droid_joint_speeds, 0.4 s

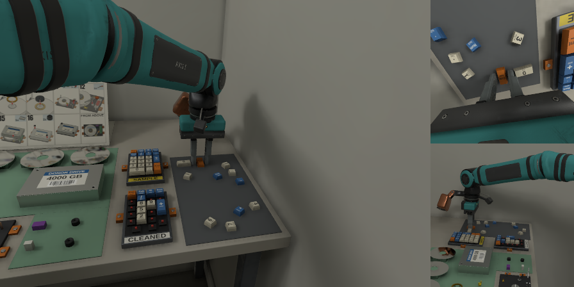R joints -16 13 94 0 73 -32, 753 200 14, 0 0 -100, -74 67 0, 25. Camera 255 -191 379, 74 51 -45, 60 -80 7

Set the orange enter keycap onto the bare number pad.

[0.00, 0.00, -0.01, 0.00, 0.01, 0.00, 1.00]
